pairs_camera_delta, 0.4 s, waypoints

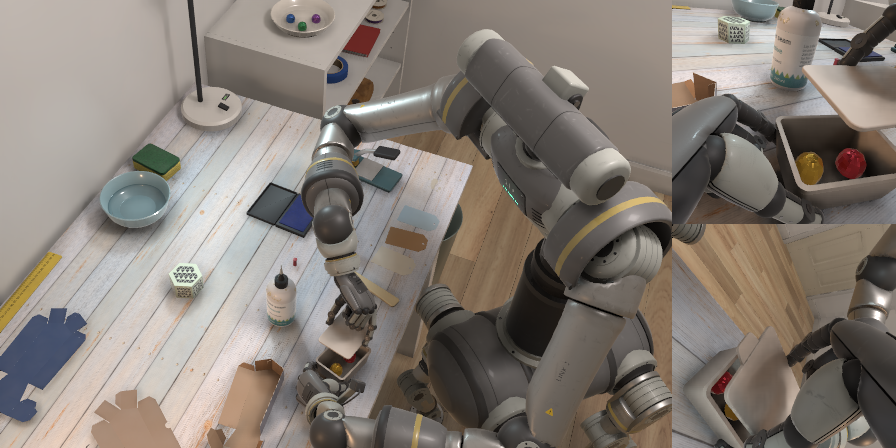R 23 197 1458, -33 87 36, 82 45 -35, 45, tips 12 0 105, 13 78 105, 5 38 52, -8 34 48, -18 34 43. L -11 283 1477, 40 -2 91, 82 45 -35, 40, tips 13 -3 106, 13 -72 106, 5 -38 53, -8 -35 47, -18 -35 43. Camera 1297, 5 -67 -74

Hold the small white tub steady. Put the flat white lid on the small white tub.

R: position x=+17 y=+4 z=+24 rotation rx=+0.1 ry=+0.0 rz=-0.1 grip=-15 thumb thumb_x=+1 thumb_y=+20 thumb_z=+0 index index_x=+0 index_y=-20 index_z=+0 middle middle_x=+0 middle_y=+0 middle_z=+0 ring ring_x=+0 ring_y=+0 ring_z=+0 little little_x=+0 little_y=+0 little_z=+0 | L: position x=+0 y=+0 z=+1 rotation rx=-0.1 ry=+0.1 rz=-0.1 grip=-15 thumb thumb_x=+1 thumb_y=-13 thumb_z=+1 index index_x=+0 index_y=+15 index_z=-1 middle middle_x=+0 middle_y=+0 middle_z=+0 ring ring_x=+0 ring_y=+1 ring_z=+1 little little_x=+0 little_y=+0 little_z=+0
